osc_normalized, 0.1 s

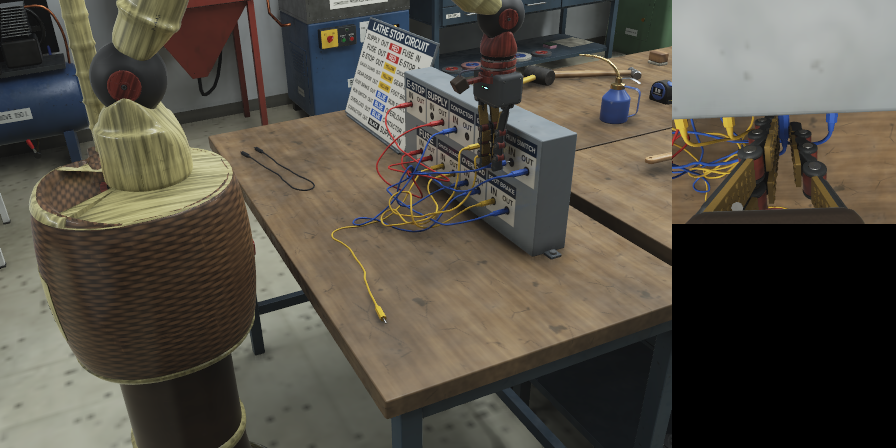R 673 -163 190, 0 0 -100, -1 -100 0, 10. Base. Camera -38 -1174 716, 30 83 -47, 92 -38 -7

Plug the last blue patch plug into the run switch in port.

[0.015, -0.003, -0.001, 0.000, 0.000, 0.000, 1.00, 0.000, 0.000, 0.000]
